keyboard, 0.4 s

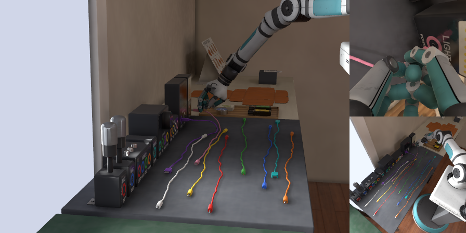R 120 477 2307, -55 83 13, -3 -18 98, 12, tips 0 13 126, 9 -6 144, 4 10 144, 15 -10 105, 22 8 81. Base. Camera 519, 0 21 98, 100 0 0

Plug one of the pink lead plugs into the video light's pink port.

> a3 z8
